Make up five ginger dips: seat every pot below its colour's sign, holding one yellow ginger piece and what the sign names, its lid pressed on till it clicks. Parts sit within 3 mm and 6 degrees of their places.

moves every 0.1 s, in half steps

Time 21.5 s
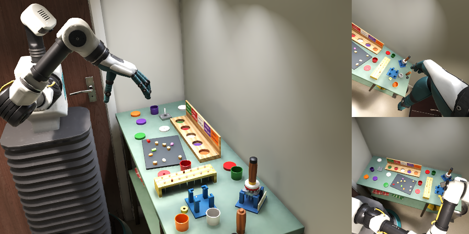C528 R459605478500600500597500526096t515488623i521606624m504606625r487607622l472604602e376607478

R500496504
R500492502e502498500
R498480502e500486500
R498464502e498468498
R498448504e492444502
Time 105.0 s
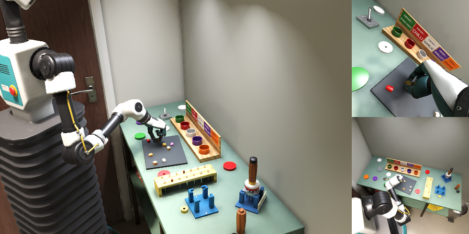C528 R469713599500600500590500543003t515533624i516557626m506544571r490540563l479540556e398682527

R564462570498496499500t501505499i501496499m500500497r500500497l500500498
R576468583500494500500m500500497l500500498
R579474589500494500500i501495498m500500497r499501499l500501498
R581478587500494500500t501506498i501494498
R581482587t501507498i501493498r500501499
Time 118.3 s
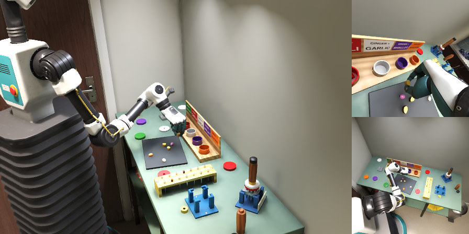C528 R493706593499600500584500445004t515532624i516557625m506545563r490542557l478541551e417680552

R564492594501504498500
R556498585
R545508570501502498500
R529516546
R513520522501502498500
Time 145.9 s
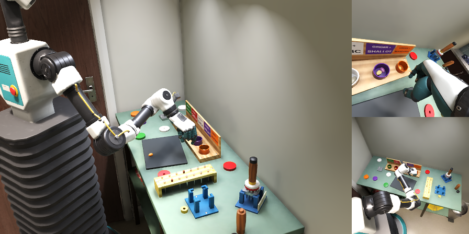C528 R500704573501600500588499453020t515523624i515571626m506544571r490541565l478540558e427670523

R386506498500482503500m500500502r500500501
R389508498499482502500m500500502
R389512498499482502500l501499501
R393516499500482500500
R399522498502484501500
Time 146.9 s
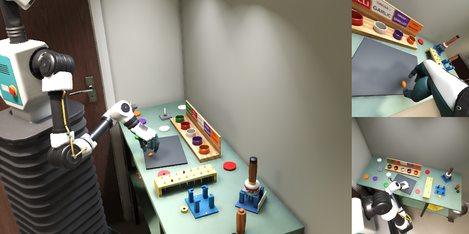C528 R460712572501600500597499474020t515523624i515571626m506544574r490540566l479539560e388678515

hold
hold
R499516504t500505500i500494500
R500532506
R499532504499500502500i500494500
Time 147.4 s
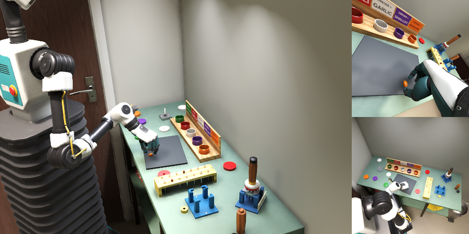C528 R461715572500600500597500474014t515526624i515567626m506544574r490540566l479539560e387679516

R500518503t500504500i500494500
Ri500494500
Rt500504500i501493500
Rt500504500i501493499
Rt500504500i501492499
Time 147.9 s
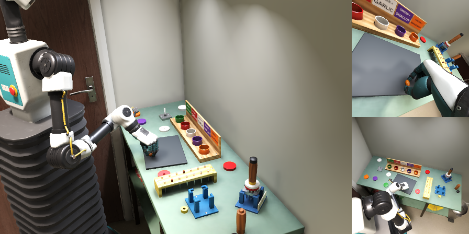C528 R461718572500600500597500474007t515530624i516559626m506544574r490540566l479539560e386679516

Rt500503499i500495498
Rt501507498i501491497m500500498r500500498l500501498
Rt501512496i502488495m500500497r500500497l501500497
Ri502489496m500500497l501500497
Rt501512496i502489496m500500497r500500497l501501497
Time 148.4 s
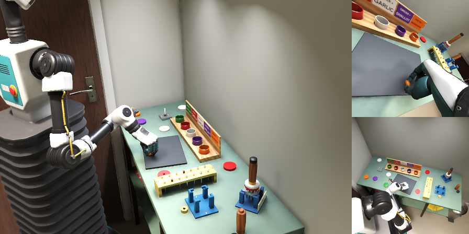C528 R461718572500600500597500474005t515531624i516557625m506544571r490540564l479539557e386679516

R499494502m500500497r500500497l501500497
R500482503t502512497m500500497l500500498
R513470503500502500500m500500497r500500497l500500498
R537462503500508500500
R567462502500512500500m500500497r500501497l500501498
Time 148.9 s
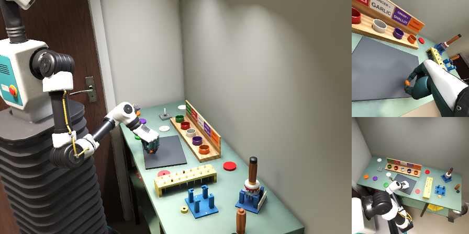C528 R464713572500600500596500472005t515531624i516557625m506544567r490540560l479540553e392678515

R594466501500516500500
R609472501500518500500m500500497r500501498l500501498
R615476501500518500500
R615478498498518499500
R615480498498518499500m500501499r500501499l500501500
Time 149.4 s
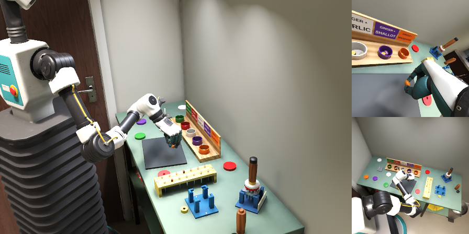C528 R490707571499600500591501458005t515531624i516557625m507544564r490541557l478541551e421670516

R613484499500520500500
R615488501501518498500
R606496499500518497500
R588506499498514499500
R558516500498510499500
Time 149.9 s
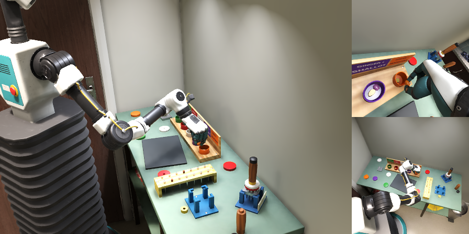C528 R518706570499600500583501444005t515531624i516557625m507545563r490542556l478542551e436667531

R527522502
R504522501
hold
hold
hold
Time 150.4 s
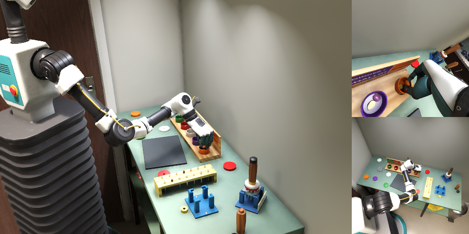C528 R522710570500600500582500443005t515531624i516557625m507545563r490542556l478542551e436667535

hold
R499496502t502509498i501492498r500501499
R499492502t501503499i500497499r500501500
Rt500499500i500501500r500499500
R497492500t500497500i500503500r500499500
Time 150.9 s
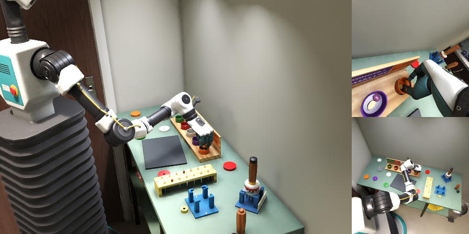C528 R522709571500600500582500443008t515530624i516559626m507545563r490542556l478542551e437667535

R497490500t500495500i500505500
R497488500t500490500i499513499m500498503r500499504l501498502
R494484492t500494500i499511500m500499504l500499502
R487482481500498500500t500498500i499507500m500499508r500499507l500498505
R481484470500494500500m500499507l500500504
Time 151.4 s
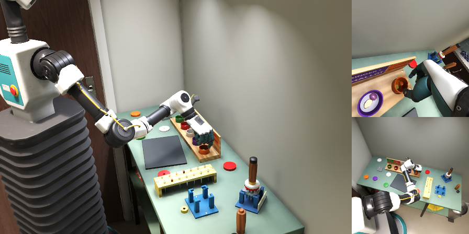C528 R520707568500600500583500444020t515522624i515571625m507543569r490540562l478540555e437666532

R477490465500494500500m500500506r500500504l500500502
R484494476500496500500m500500502l500500502
R492496491m500501502r500500502
hold
Rl501499502
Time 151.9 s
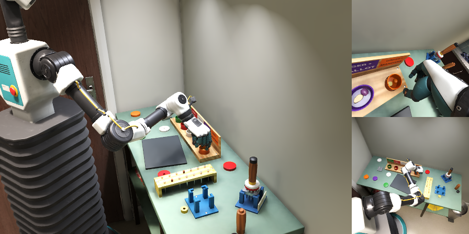C528 R518706564500600500584500446020t515523624i515571625m507544574r490540566l478540558e437663522

hold
Rt500499500i500501500m499500501
Rt500492502i501510502m499500509
Rt500479502i503520502m498512534
Rt500472499i507528499m498541547
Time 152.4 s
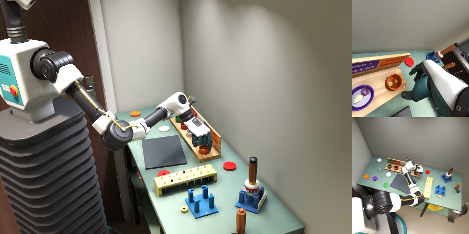C528 R518706564500600500584500446044t515509627i517587628m505548598r490540566l479539559e437663522

Rt500474496i504522497m500555538
Rt500484497i506514497m502544516
Rm502526502
Rm501512499
hold
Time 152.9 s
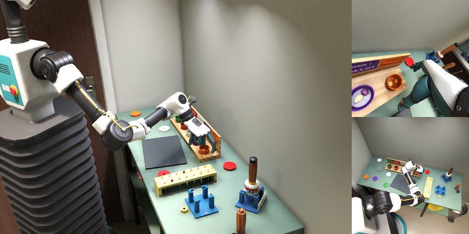C528 R518706564500600500584500446096t515488623i524606624m506605625r490540566l479539559e437663522

hold
R511492493500498500500t500516501i500488501m500487500
R526490485500496500500
R547496472500492500500t500514500i500488500m500488500
R564506462500492500500t500505500i500496500m500495500
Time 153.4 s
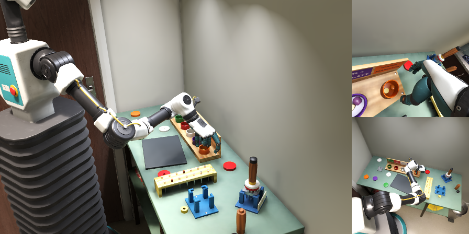C528 R525706560499600500586500449073t515504624i524592625m506592625r490540566l479539559e440660521

R574514456500490500500t500502500i500495500m500495500
R577518455501490498500
R576522457500490497500
R568524461500492497500
R547528472498492499500
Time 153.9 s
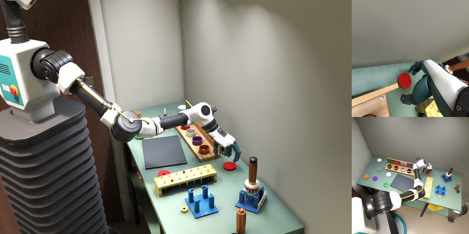C528 R544712549499600500590501456068t515505624i524588625m506588625r490540566l479539559e446656527

R530526483
R511516493
R501504498501498498500
hold
R497496500
